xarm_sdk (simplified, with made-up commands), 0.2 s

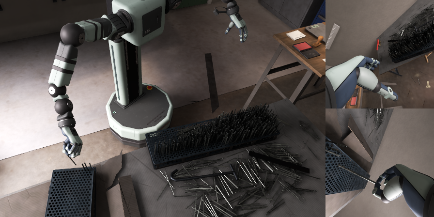R 395 -738 252, 24 -76 -60, 96 28 4, 0, tips 15 31 91, 16 44 92, 6 37 56, -8 35 49. L 504 221 409, 0 0 -100, -100 0 0, 81, tips 13 10 103, 18 -89 104, 3 -89 105, -11 -90 102. Base. Camera 987 -880 1161, -42 49 -76, 73 68 4
right.set_servo_cartesian([394.5, -737.5, 252.4, 176.4, 52.7, 103.2])
right.set_gripper_position(0)
right.move_thumb(14.6, 31.3, 90.7)
right.move_index(15.7, 44.0, 92.3)
right.move_middle(5.6, 36.6, 55.8)
right.move_ring(-8.3, 35.3, 49.4)
left.set_servo_cartesian([504.0, 220.7, 409.2, 179.9, 0.0, -90.0])
left.set_gripper_position(850)
left.move_thumb(12.6, 10.3, 103.3)
left.move_index(17.7, -89.0, 104.3)
left.move_middle(3.4, -89.5, 105.3)
left.move_ring(-10.6, -90.1, 102.1)
base.move(0.0, 0.0, 0.0)

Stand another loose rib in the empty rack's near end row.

right.set_servo_cartesian([393.9, -734.4, 221.7, 175.1, 52.1, 102.2])
right.move_thumb(14.7, 35.5, 88.8)
right.move_index(16.0, 40.3, 90.3)
right.move_middle(5.6, 36.6, 55.7)
right.move_ring(-8.3, 35.3, 49.3)
left.set_servo_cartesian([504.0, 219.9, 409.2, 179.9, 0.0, -90.0])
base.move(-0.1, -0.2, 0.0)
